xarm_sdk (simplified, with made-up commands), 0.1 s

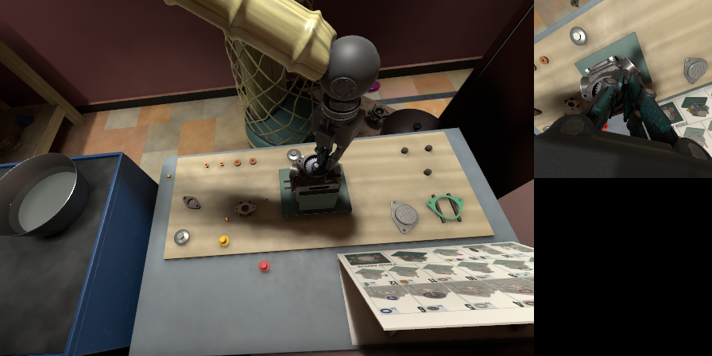R 641 -546 179, 0 0 -100, 100 6 0, 13. Camera 785 -843 670, -39 29 -87, 74 67 -10
arm.set_servo_cartesian([641.1, -546.5, 179.0, 180.0, -0.1, 93.4])
arm.set_gripper_position(99)

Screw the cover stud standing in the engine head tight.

arm.set_servo_cartesian([643.8, -545.3, 178.3, 180.0, -0.1, 109.4])
